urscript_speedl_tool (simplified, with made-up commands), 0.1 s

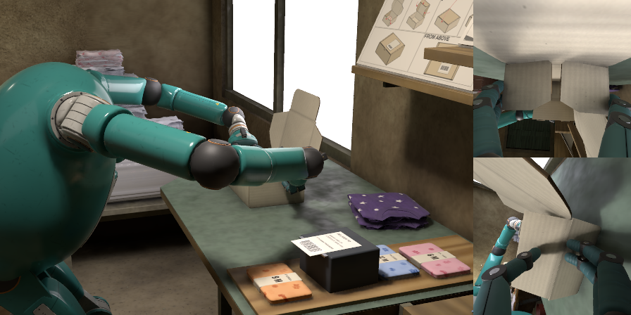R 125 477 1535, -14 37 92, 40 87 -29, 38, tips 0 -26 144, 12 30 146, -12 27 146. L 43 521 1724, 23 45 -86, 97 -1 26, 126, tips 0 89 137, 12 -78 144, -12 -79 143. Base. Camera 571, 0 27 96, 100 0 0

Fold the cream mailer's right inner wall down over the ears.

right: speedl(in_tool([-0.001, 0.008, 0.028, -0.90, 0.00, -0.04]), a=5)
right: rq_move(203)
right: set_thumb([0.000, 0.020, -0.003])
right: set_index([0.000, -0.013, -0.002])
right: set_middle([0.000, -0.013, -0.002])
left: speedl(in_tool([0.000, 0.000, 0.000, 0.00, 0.00, 0.00]), a=5)
left: rq_move(0)
left: set_thumb([0.000, 0.000, 0.000])
left: set_index([0.000, 0.000, 0.000])
left: set_middle([0.000, 0.000, 0.000])
set_base([0.000, 0.000, 0.00])
